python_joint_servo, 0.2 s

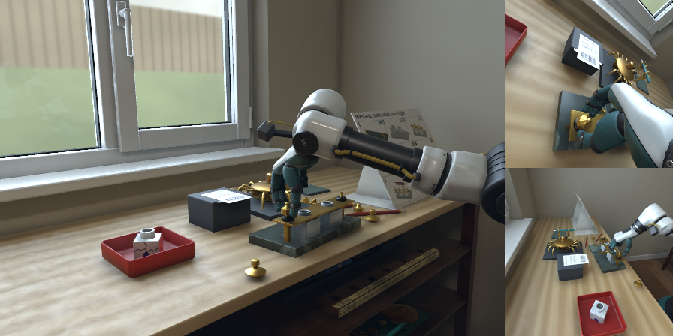R joints 22 32 88 4 -82 46, 511 -506 90, 0 0 -100, 64 -76 0, 31, tips 15 24 124, 24 70 125, 6 70 125, -10 40 66, -22 40 59. Torso joints 318. Base. Camera 340 273 317, 30 -94 -18, -95 -30 -2
arm.servo_j([0.390, 0.559, 1.539, 0.074, -1.437, 0.807])
arm.gripper.move(0.031)
arm.move_thumb(0.015, 0.024, 0.124)
arm.move_index(0.024, 0.070, 0.125)
arm.move_middle(0.006, 0.070, 0.125)
arm.move_ring(-0.010, 0.040, 0.066)
arm.move_little(-0.022, 0.040, 0.059)
torso.move(0.318)
base.move(0.000, 0.000, 0.000)

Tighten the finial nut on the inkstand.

arm.servo_j([0.289, 0.749, 1.596, 0.520, -1.218, 0.387])
arm.move_index(0.023, 0.069, 0.125)
arm.move_little(-0.021, 0.039, 0.060)
